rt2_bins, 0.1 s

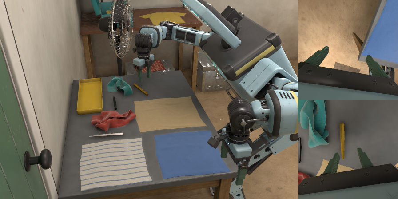R 500 -244 838, -1 0 -100, -79 -61 1, 53. L 332 498 875, 0 0 -100, 0 -100 0, 110. Base. Camera 692 1115 1554, -13 -84 -53, -99 17 -2

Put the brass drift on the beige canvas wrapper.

0 133 128 124 128 128 114 148 128 128 128 128 128 128 0 128 128 128
